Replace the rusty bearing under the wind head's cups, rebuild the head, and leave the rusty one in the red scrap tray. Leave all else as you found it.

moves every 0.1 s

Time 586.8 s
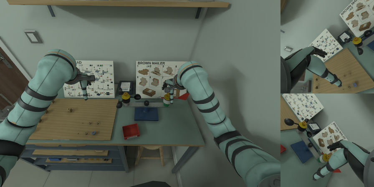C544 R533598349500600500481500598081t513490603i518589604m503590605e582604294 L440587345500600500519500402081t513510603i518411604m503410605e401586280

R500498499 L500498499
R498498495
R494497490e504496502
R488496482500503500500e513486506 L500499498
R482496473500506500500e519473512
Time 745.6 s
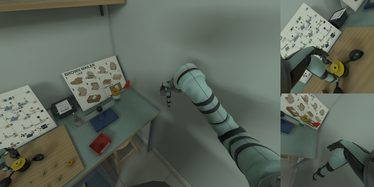C544 R530597344499600499484500599081t513490603i518589604m503590605e585601296 L351650293501600500547500412066t512500605i520421605m505422606e364565210

hold
hold
hold
hold
L501498499500511500500
L501499499500520500500
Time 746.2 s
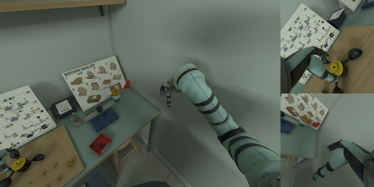C544 R530598344499600499484501599081t513490603i518589604m503590605e585601296 L352651293501600500545500411066t512500605i520421605m505422606e363564211

L501498500500519501500
L500497500500514501500
L500497499501508500500
hold
hold
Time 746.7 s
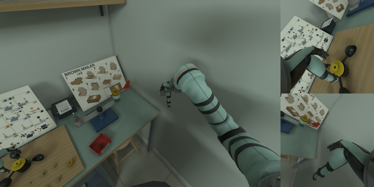C544 R530598344499600499484501599081t513490603i518589604m503590605e585601296 L351651293500600501520501402066t512500605i520421605m505422606e363559214

hold
hold
L503506500
L504514499
L503523499
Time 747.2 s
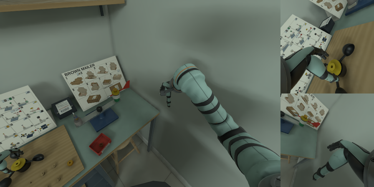C544 R530598344499600499484501599081t513490603i518589604m503590605e585601296 L352655293500600500520500402066t512500605i520421605m505422606e363562214

L501529499
L501524499
L501514499
L501506499
hold
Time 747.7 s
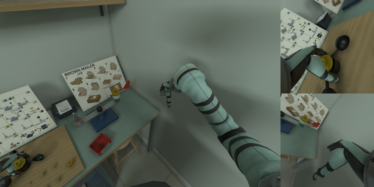C544 R530598344499600499484501599081t513490603i518589604m503590605e585601296 L352665293500600500520500402066t512500605i520421605m505422606e364572216

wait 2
Lt501496500i500505500m500504500
hold
Lt500496500i500505500m500504500
Lt500496500i500505500m500505500
Lt500496500i500505500m500505500
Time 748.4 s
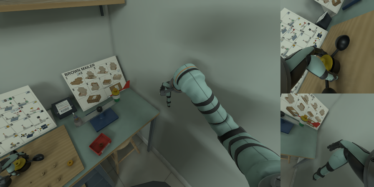C544 R530598344499600499484501599081t513490603i518589604m503590605e585601296 L352665293500600500520500402056t513496605i520427605m505427606e364572216

Lt500496500i500505500m500505500
Lt500496500i500505500m500505500
Lt500496500i500505500m500506500
Lt500495500i500502500m500503499
Lt501484498i499506499m500507498
Lt502473495i499511498m500511496
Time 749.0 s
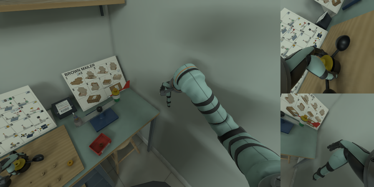C544 R530598344499600499484501599081t513490603i518589604m503590605e585601296 L352665293500600500520500402047t513492604i520433605m505432605e364572216

Lt502472495i499512498m500513497
Lt501471494i499515498m500516496
hold
hold
Lt502471494
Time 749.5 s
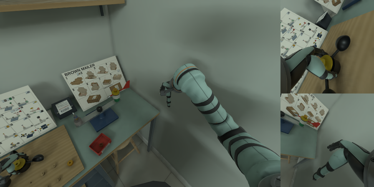C544 R530598344499600499484501599081t513490603i518589604m503590605e585601296 L352665293500600500520500402046t512491605i521434605m506432605e364572216

hold
L501496499
L501492499
L502486500
L503480502
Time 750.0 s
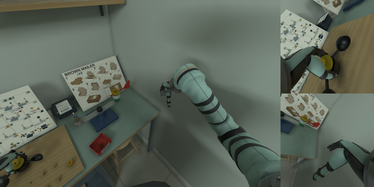C544 R530598344499600499484501599081t513490603i518589604m503590605e585601296 L352662293500600500520500402046t512491605i521434605m506432605e364570215

L507477505
L514476511
L519475516
L521476518
L522477520
